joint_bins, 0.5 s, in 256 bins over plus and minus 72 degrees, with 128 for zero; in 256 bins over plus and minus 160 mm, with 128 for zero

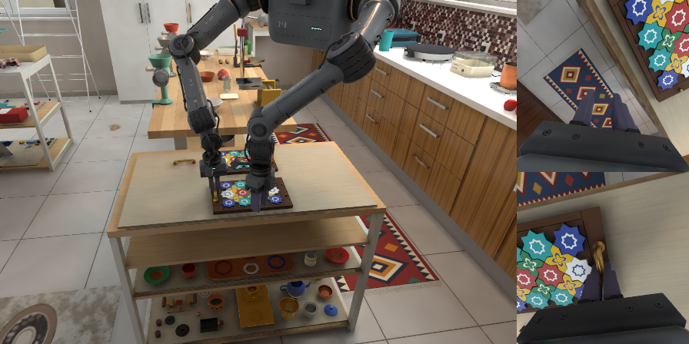R joints 58 21 -108 71 -51 -18 -86, 418 -131 50, -1 2 -100, 70 -71 -2, 10. L joints 75 13 -124 74 -50 -4 -116, 466 107 116, 0 0 -100, -100 0 0, 32. Torso joints 607. Base. Camera 1217 621 785, -70 -49 -51, -58 81 2

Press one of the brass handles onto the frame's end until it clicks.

128 128 128 128 128 128 128 89 128 128 128 128 128 128 128 87 128 128 128 128
